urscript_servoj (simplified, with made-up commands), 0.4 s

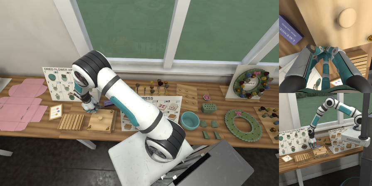R joints -24 54 94 -1 31 -49, 570 228 77, 1 0 -100, 29 96 0, 5, tips 0 -15 146, 8 -6 147, 6 5 147, -3 8 147, -11 -2 144. Torso joints 807. Base. Camera 6 151 942, 49 -30 -82, -52 -86 0
servoj([-0.4219, 0.9339, 1.6490, -0.0093, 0.5487, -0.8518])
rq_move(247)
set_thumb([0.000, -0.015, 0.146])
set_index([0.008, -0.006, 0.147])
set_middle([0.006, 0.005, 0.147])
set_ring([-0.003, 0.008, 0.147])
set_little([-0.011, -0.002, 0.144])
set_torso([0.807])
set_base([0.000, 0.000, 0.0000])

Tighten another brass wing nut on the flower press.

servoj([-0.4188, 0.9406, 1.6357, -0.0051, 0.5578, -0.0551])
rq_move(227)
set_thumb([0.000, 0.005, 0.132])
set_index([-0.021, 0.007, 0.122])
set_middle([-0.014, -0.019, 0.122])
set_ring([0.014, -0.018, 0.122])
set_little([0.012, 0.003, 0.128])
set_base([0.000, 0.000, 0.0001])
